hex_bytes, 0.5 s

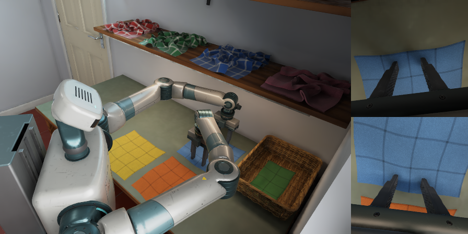R 144 853 839, 0 100 1, 74 0 -67, 55. L 284 853 982, 0 100 0, 73 0 -68, 54. Base. Camera 1647, 2 58 81, 100 -4 0

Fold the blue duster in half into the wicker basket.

7F37F98298008008009117FE7FC82880080080093A800800800
